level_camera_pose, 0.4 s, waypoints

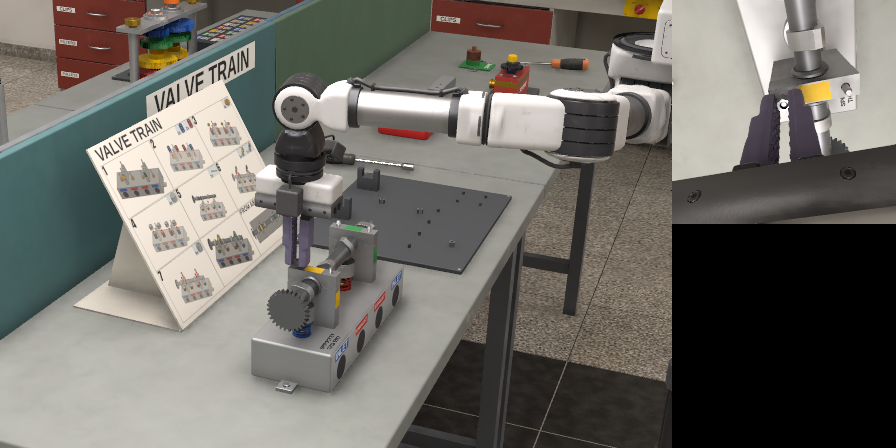R -33 653 1416, 0 100 1, 94 1 -34, 9. Base. Camera 1671, 1 39 92, 100 -3 0
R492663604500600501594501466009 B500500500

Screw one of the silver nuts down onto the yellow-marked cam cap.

R492663604500600501532501405000
